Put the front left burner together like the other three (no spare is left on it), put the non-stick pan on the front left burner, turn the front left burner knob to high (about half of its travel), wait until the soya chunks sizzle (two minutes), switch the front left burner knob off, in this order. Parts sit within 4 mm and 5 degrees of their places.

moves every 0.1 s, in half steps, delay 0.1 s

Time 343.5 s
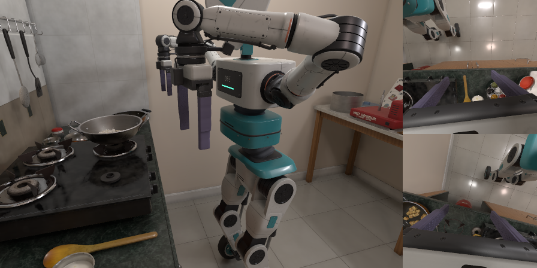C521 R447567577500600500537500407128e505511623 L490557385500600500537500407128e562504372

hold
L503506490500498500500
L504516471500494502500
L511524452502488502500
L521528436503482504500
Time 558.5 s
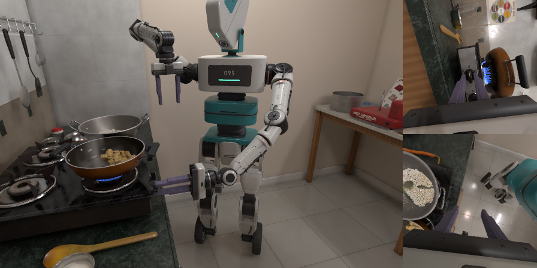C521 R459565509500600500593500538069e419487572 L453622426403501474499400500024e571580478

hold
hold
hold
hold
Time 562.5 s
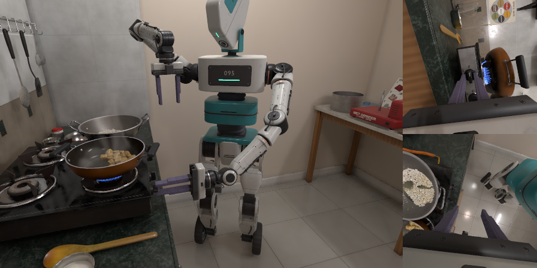C521 R459565509500600500593500538069e419487572 L453622426403501474499400500024e571580478

hold
hold
hold
hold
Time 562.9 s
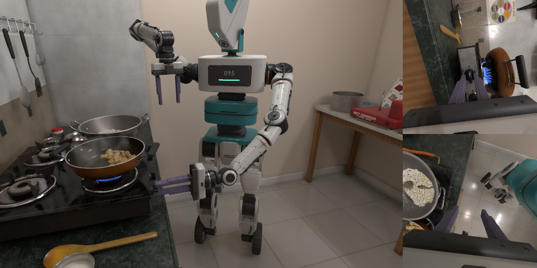C521 R459565509500600500593500538069e419487572 L453622426403501474499400500024e571580478

hold
hold
hold
hold
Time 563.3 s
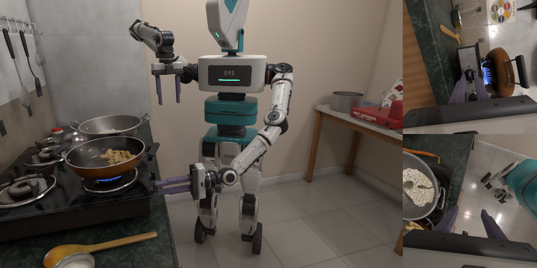C521 R459565509500600500593500538069e419487572 L453622426403501474499400500024e571580478

hold
hold
hold
hold
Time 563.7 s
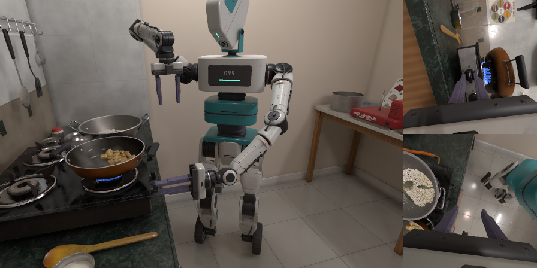C521 R459565509500600500593500538069e419487572 L453622426403501474499400500024e571580478

hold
hold
hold
hold
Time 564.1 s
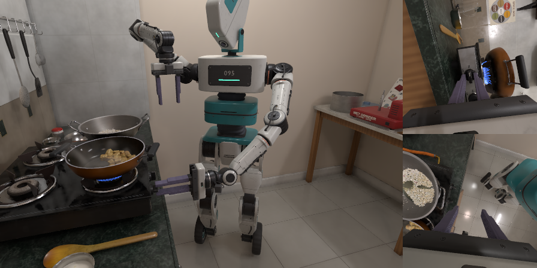C521 R459565509500600500593500538069e419487572 L453622426403501474499400500024e571580478

hold
hold
hold
hold
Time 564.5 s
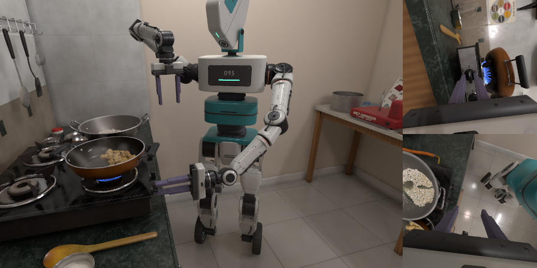C521 R459565509500600500593500538069e419487572 L453622426403501474499400500024e571580478

hold
hold
hold
hold
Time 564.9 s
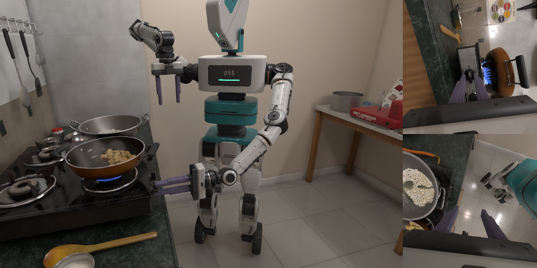C521 R459565509500600500593500538069e419487572 L453622426403501474499400500024e571580478

hold
hold
hold
hold
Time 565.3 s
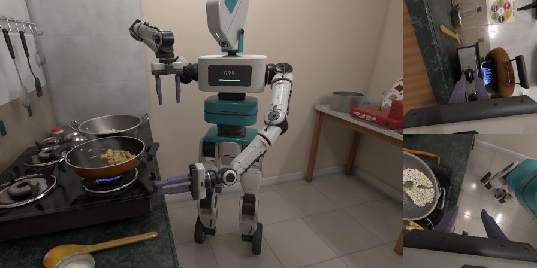C521 R459565509500600500593500538069e419487572 L453622426403501474499400500024e571580478

hold
hold
hold
hold
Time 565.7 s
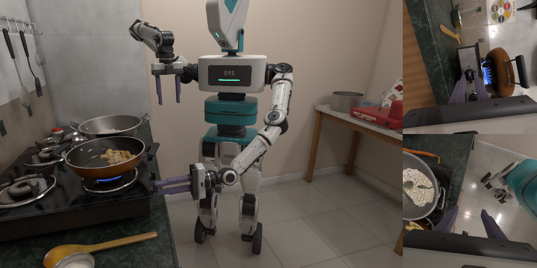C521 R459565509500600500593500538069e419487572 L453622426403501474499400500024e571580478

hold
hold
hold
hold
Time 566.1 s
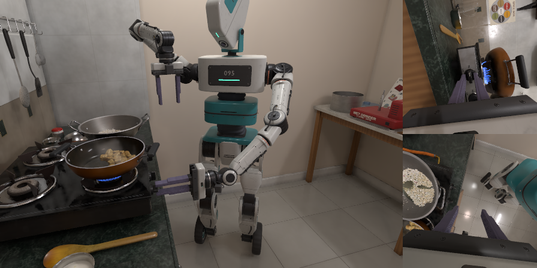C521 R459565509500600500593500538069e419487572 L453622426403501474499400500024e571580478

hold
hold
hold
hold
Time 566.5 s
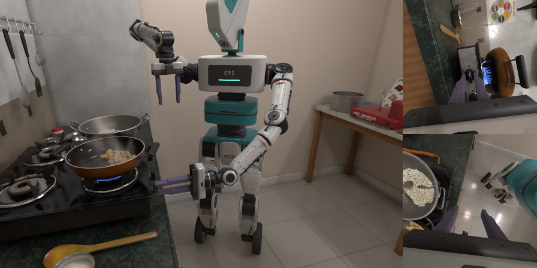C521 R459565509500600500593500538069e419487572 L453622426403501474499400500024e571580478

hold
hold
hold
hold
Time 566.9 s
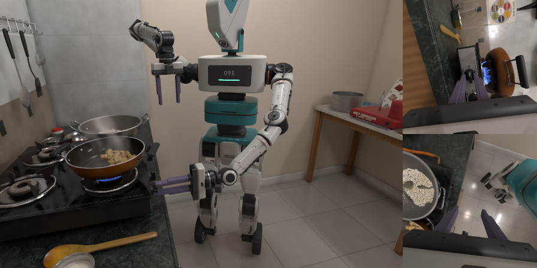C521 R459565509500600500593500538069e419487572 L453622426403501474499400500024e571580478

hold
hold
hold
hold
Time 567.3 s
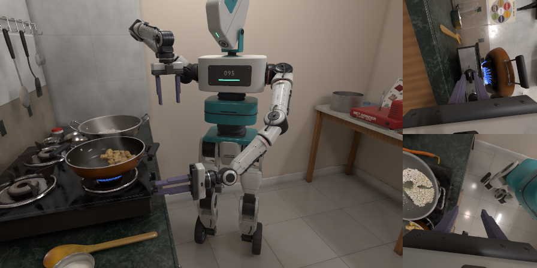C521 R459565509500600500593500538069e419487572 L453622426403501474499400500024e571580478

hold
hold
hold
hold
